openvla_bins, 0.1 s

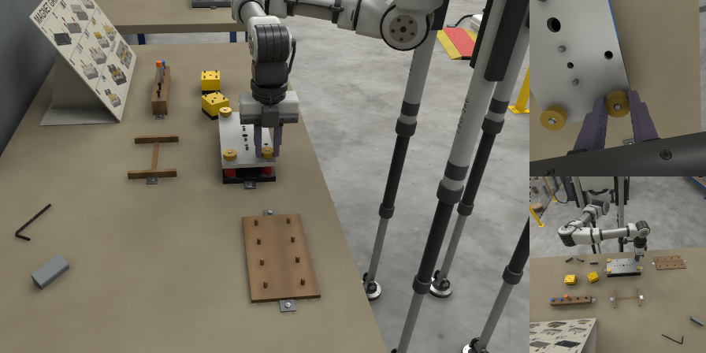R 5 -54 1004, -2 81 58, 100 -3 8, 25. Base. Camera 608, 2 -81 -58

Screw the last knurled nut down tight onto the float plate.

128 128 128 127 160 151 0 128 128 128
